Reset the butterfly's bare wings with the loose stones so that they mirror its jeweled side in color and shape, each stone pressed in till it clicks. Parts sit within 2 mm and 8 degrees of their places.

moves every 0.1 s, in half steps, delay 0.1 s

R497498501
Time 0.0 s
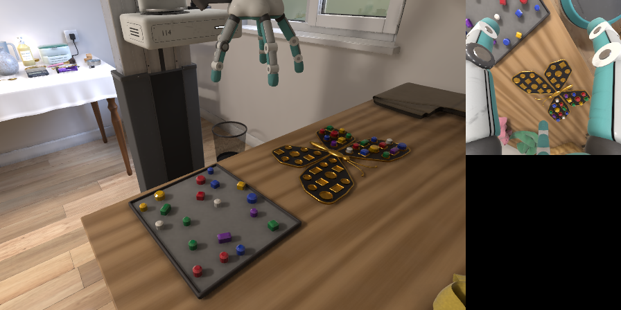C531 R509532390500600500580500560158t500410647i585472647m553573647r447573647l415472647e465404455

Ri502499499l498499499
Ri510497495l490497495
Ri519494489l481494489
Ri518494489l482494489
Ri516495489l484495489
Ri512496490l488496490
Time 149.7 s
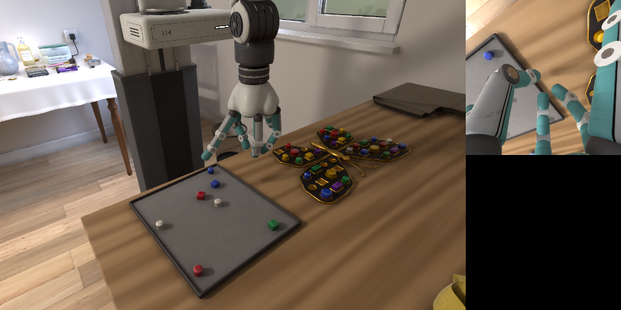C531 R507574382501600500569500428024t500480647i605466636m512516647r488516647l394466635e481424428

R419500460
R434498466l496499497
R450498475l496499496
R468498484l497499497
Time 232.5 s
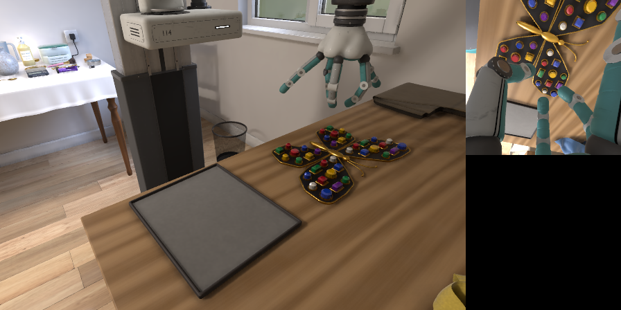C531 R556550401500600500512500401044t500470647i613463629m517524646r482524647l388463629e494420446

R448476538
R454494534
R465500524
R482500512
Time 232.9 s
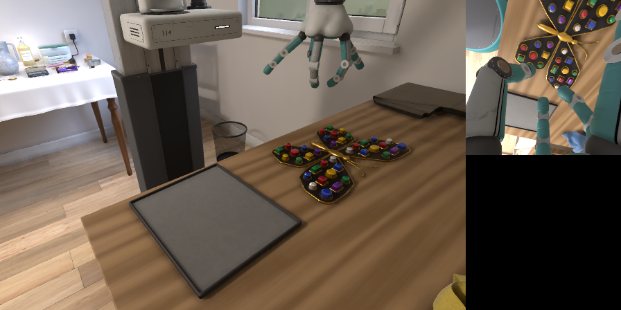C531 R547543408500600500512500401044t500470647i613463629m518524646r482524647l388463629e486412453

hold
R497498501
hold
hold
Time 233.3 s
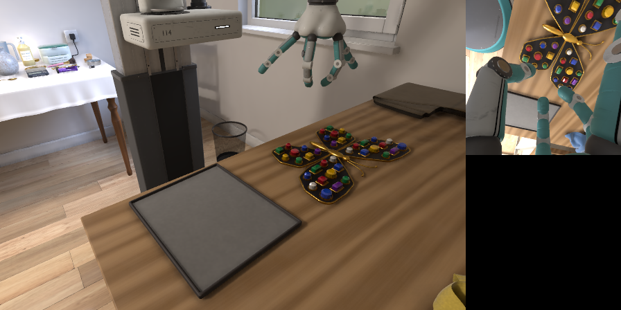C531 R545543410500600500512500401044t500470647i613463629m518524646r482524647l388463629e485411454

hold
hold
hold
hold
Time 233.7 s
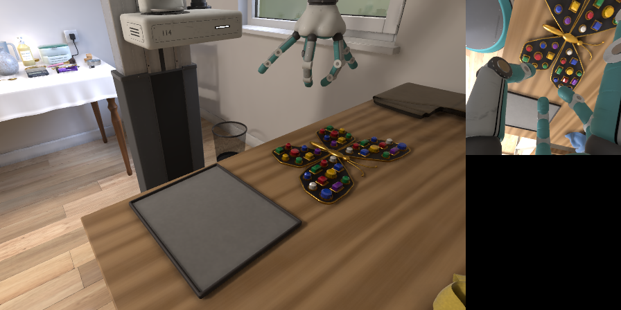C531 R545543410500600500512500401044t500470647i613463629m518524646r482524647l388463629e485411454

hold
hold
hold
hold
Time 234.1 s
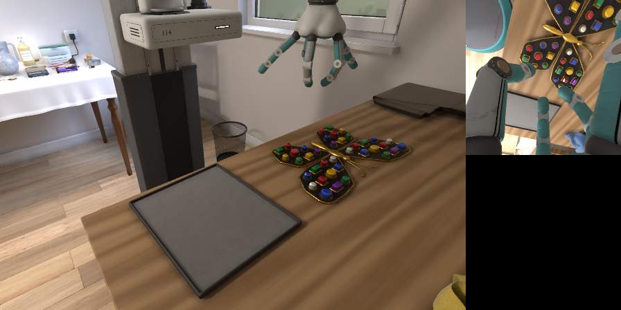C531 R545543410500600500512500401044t500470647i613463629m518524646r482524647l388463629e485411454

done
